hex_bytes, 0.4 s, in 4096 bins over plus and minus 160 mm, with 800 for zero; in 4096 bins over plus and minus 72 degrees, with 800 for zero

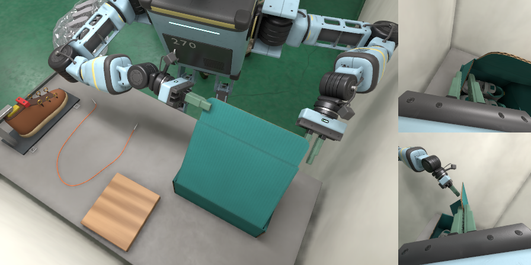R 39 568 409, 87 -1 -49, -40 -57 -71, 2. L 303 628 286, -38 51 -77, -91 -8 40, 15. Base. Camera 1747, 2 87 50, 100 -3 0

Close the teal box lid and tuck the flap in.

7BE6618008027FF5E3FFF8496A879C7F37D681CDC0800800800
